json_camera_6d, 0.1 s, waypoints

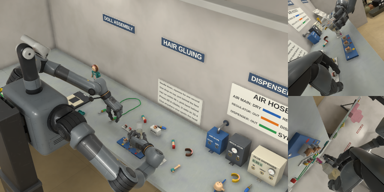R -28 204 1816, 11 -51 85, -99 -7 9, 29, tips 17 22 124, 25 68 125, 6 69 125, -13 42 57. L -172 133 1995, 0 82 57, -89 -26 38, 10, tips 17 -27 124, 25 -65 125, 6 -44 75, -13 -40 66. Camera 1334, -1 -82 -58
{"right": {"position": [-0.028, 0.204, 1.816], "rotation": [-0.010, 0.859, 0.511, -0.994, -0.066, 0.091], "gripper": 0.029, "thumb": [0.017, 0.022, 0.124], "index": [0.025, 0.068, 0.125], "middle": [0.006, 0.069, 0.125], "ring": [-0.013, 0.042, 0.057]}, "left": {"position": [-0.172, 0.133, 1.995], "rotation": [-0.461, 0.503, -0.730, -0.887, -0.261, 0.381], "gripper": 0.010, "thumb": [0.017, -0.027, 0.124], "index": [0.025, -0.065, 0.125], "middle": [0.006, -0.044, 0.075], "ring": [-0.013, -0.040, 0.066]}}

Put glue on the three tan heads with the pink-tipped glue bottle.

{"right": {"position": [-0.028, 0.204, 1.816], "rotation": [-0.011, 0.859, 0.511, -0.994, -0.066, 0.090], "gripper": 0.015, "thumb": [0.017, 0.037, 0.121], "index": [0.025, 0.060, 0.123], "middle": [0.006, 0.062, 0.123], "ring": [-0.013, 0.042, 0.057]}, "left": {"position": [-0.172, 0.133, 1.995], "rotation": [-0.462, 0.503, -0.730, -0.887, -0.261, 0.381], "gripper": 0.011, "thumb": [0.017, -0.028, 0.124], "index": [0.025, -0.065, 0.125], "middle": [0.006, -0.044, 0.075], "ring": [-0.013, -0.041, 0.066]}}
